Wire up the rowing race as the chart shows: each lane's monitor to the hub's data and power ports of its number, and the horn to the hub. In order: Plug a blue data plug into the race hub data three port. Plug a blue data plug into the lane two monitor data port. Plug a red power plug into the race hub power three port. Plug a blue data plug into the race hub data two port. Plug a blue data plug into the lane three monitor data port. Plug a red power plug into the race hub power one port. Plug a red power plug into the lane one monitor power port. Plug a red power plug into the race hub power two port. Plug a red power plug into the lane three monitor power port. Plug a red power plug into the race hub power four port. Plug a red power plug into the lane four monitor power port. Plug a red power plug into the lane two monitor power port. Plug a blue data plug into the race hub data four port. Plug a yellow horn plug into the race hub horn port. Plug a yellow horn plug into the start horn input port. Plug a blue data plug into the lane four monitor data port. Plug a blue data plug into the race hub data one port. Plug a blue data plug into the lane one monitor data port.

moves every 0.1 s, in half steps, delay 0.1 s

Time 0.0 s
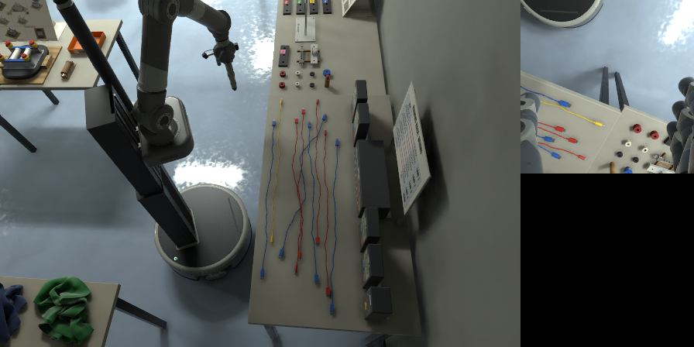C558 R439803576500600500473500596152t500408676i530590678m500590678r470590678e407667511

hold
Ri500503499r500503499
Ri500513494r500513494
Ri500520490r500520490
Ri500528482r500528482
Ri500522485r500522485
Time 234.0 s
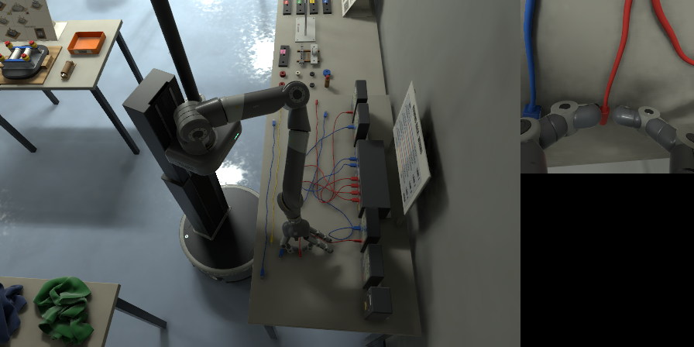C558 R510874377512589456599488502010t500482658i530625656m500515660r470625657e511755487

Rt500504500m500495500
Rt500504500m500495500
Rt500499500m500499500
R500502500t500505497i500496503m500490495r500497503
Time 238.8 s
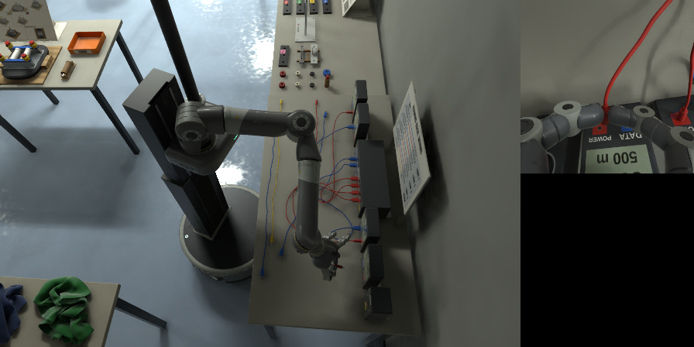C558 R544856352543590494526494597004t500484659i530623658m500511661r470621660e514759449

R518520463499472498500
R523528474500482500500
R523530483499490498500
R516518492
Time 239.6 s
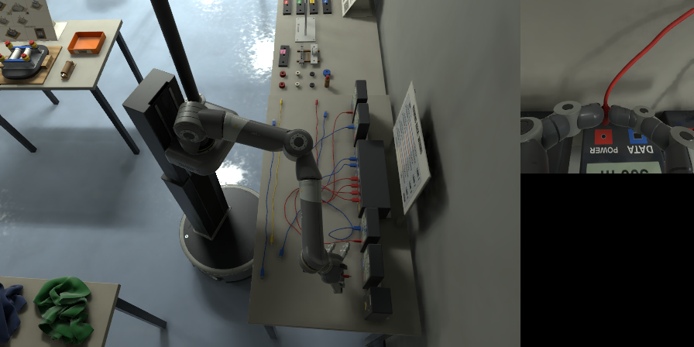C558 R549863346544590501509494599004t500484659i530623658m500511661r470621660e511765437

R517500499498500501500
R534498497
R540500496
R537500494
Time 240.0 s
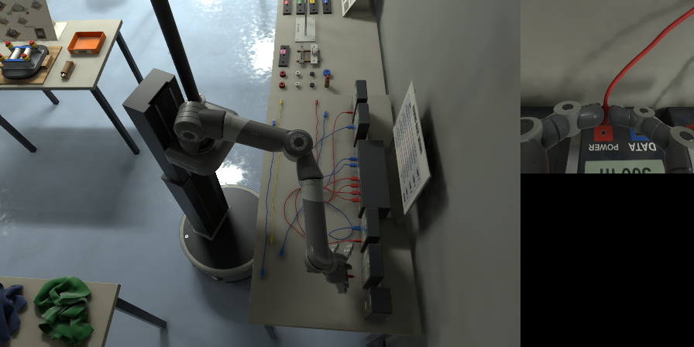C558 R554863346544590500509495599004t500484659i530623658m500511661r470621660e511765437

R527498496e497510495
R519498498
R515500499
R513500499
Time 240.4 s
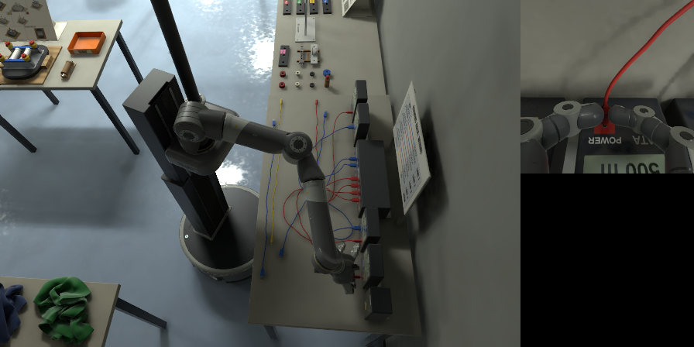C558 R560863345544590500509495599004t500484659i530623658m500511661r470621660e510767436

R513500499
R511500499
hold
R506498499
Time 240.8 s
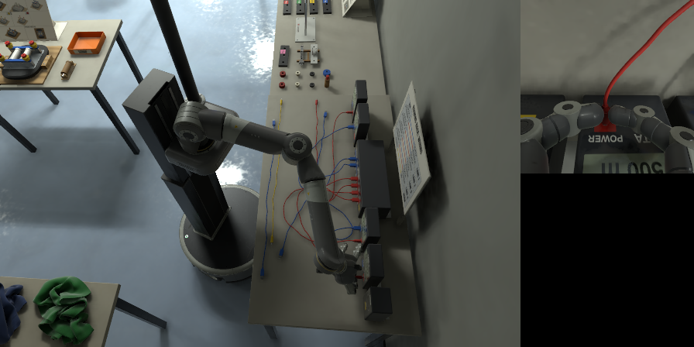C558 R562863345544590500509495599004t500484659i530623658m500511660r470621660e510767435

hold
hold
hold
R500500500t500509494i500501499m500485491r500502498
R496500502t500502499i500501500m500497499r500501499
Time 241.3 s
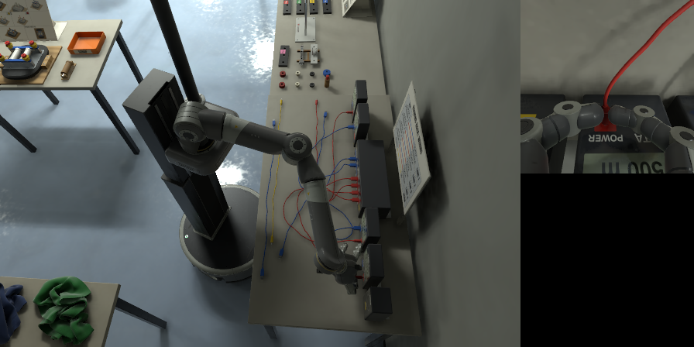C558 R562863345544590500509495599004t500484659i530623658m500511660r470621660e510767435

R490502502503494496500t500499500i500499500m500501500r500501500
R486506504503486492500t500497500i500499501m500503500r500501499
R489514501502490495500t500496500m500504500
R497518499t500495500i500501499m500507500r500502498
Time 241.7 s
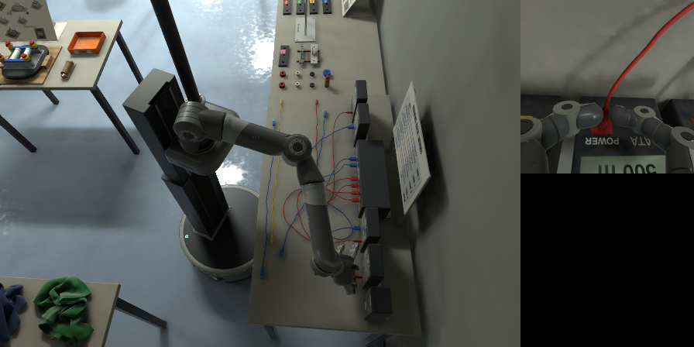C558 R560864345547588504503494600008t500482659i530623658m500513660r470621660e509767432

R500512500t500497499m500505500r500503498
Rt500499499i500501499
Rr500503498
hold
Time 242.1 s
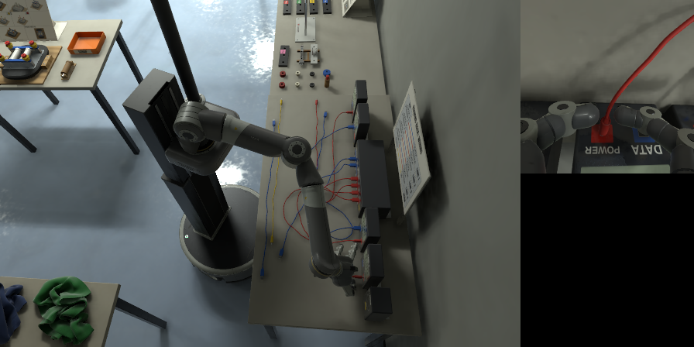C558 R560866345547588504503494600015t500479658i530624657m500518661r470624658e509768432

Rt500506500m500495500
R501500502502500499500
Rm500494500
Rt500504500m500494500
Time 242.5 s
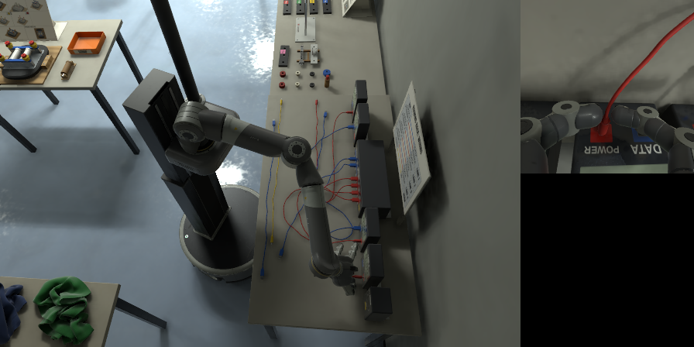C558 R560866345547588505503493600007t500484658i530624657m500514661r470623659e509768432

R502500499t500504500m500494500
R506496499m500498500
R511494499t500503498i500499501m500493496r500501499
R515496499t500510493i500496504m500482488r500498501
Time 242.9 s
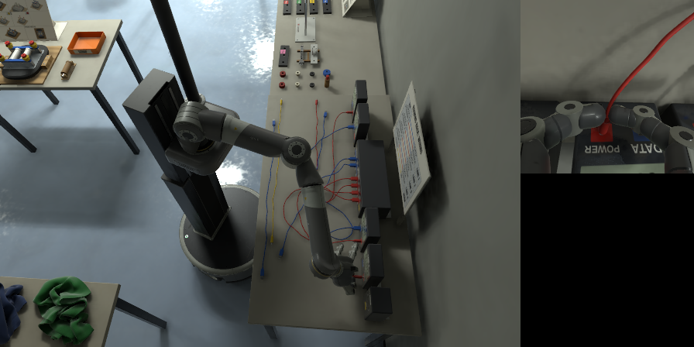C558 R560865345547588505503493600002t500486659i530624657m500511661r470623659e509768431

R518498500t500516489i500493506m500473481r500495504
R520498500t500517489i500492506m500471480r500492506
R521498501i500492506m500472481r500494505
R519500502i500492506r500496503
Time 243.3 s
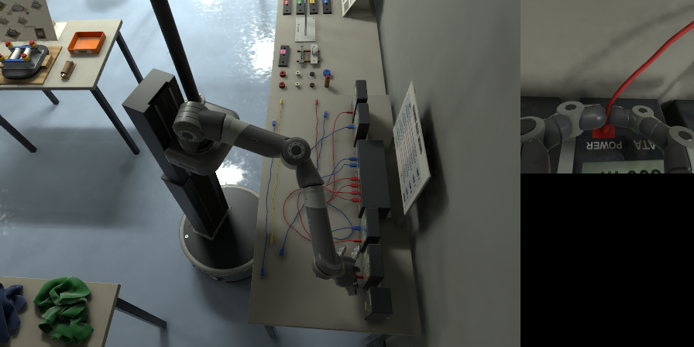C558 R562865345547588505503493600000t500487657i530616663m500510659r470611668e508768430

Rt500516490i500492505r500498501
R508498503i500492505r500498501
R502498504i500492505r500498501
R502498504i500492505r500495503
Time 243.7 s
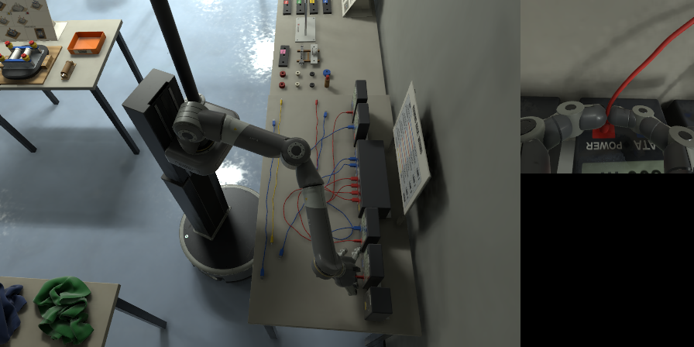C558 R562865345547588505503493600000t500487657i530608669m500510659r470608670e508768430

Ri500492504r500494503
R504498503i500491504r500495503
Ri500493504r500496502
Ri500496502m500473481r500496502
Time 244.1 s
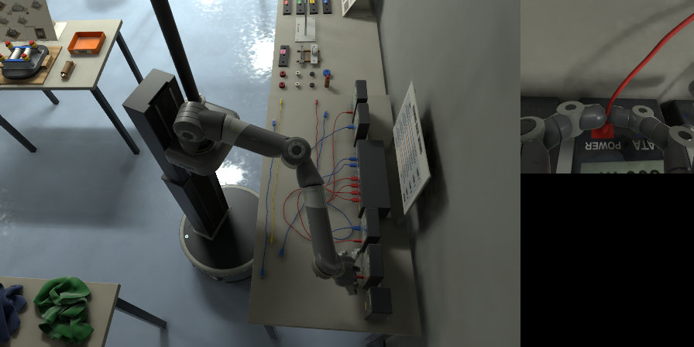C558 R562865345547588505503493600000t500487657i530598674m500510659r470603673e509768431

R501498502t500510493i500506498m500481487r500503498
R499498503t500499498i500517491m500498496r500515491
R496498502t500491501i500526483m500510500r500520486
R492492502t500490501m500512501r500518486e502502504
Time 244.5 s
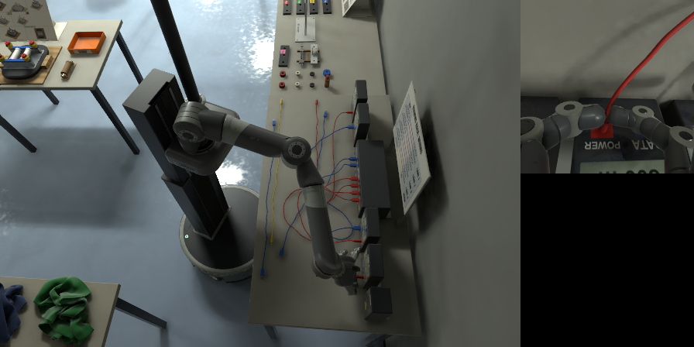C558 R562865345547588505503493600003t500484657i530611668m500511658r470615666e509767431

R482472504t500490502i500513490m500513502
R475454512500498500500t500495501i500507495m500506501r500508493
R469442532500494500500m500501500
R467440556501490502500
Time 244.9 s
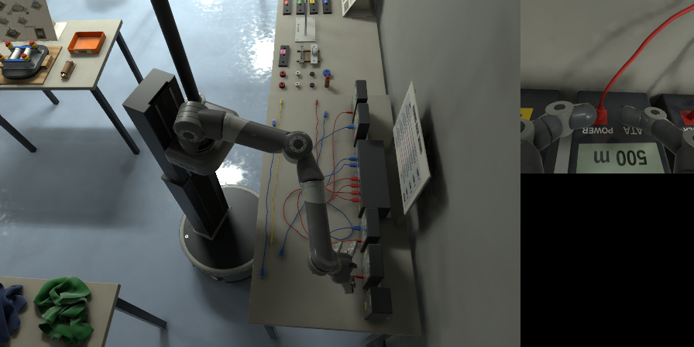C558 R556856349548588506501493600023t500476658i530625657m500522660r470620662e511761437

R476460580501484502500t500501500r500503497e516464567
R488484596501482502500r500503497e513482574
R493498603503480501500e509486575
R496502604503480501500r500503497e505486573
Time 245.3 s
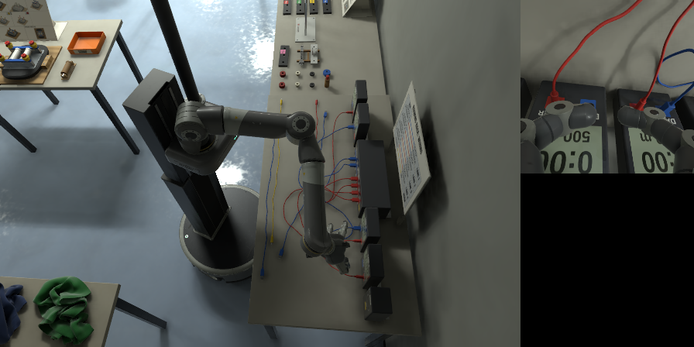C558 R553850366546588511490493599021t500477658i530624658m500521660r470619662e514756449

R494504605504480503500e502488574
R498500605503480501500r500503497e498488572
R497504605501478502500r500503497e495492573
R496506604501480502500e492490572
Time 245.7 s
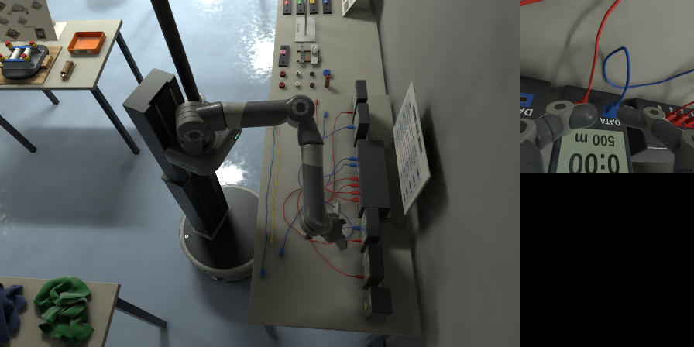C558 R552851392543588519473493596021t500477658i530624658m500521660r470617664e514752470

R496504604503480501500e488492574
R496502604503480501500r500506495
R497500601501480502500r500506495
R497502601501480502500e480492569
